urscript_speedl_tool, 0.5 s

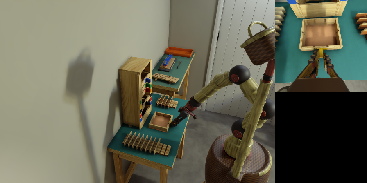R 252 1232 1354, -46 87 18, 37 0 93, 13. Base. Camera 1268, -2 56 82, 100 3 0

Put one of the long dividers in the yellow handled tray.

speedl(in_tool([0.000, -0.001, 0.000, 0.00, 0.00, 0.00]), a=5)
rq_move(186)
set_base([0.000, 0.000, 0.000])
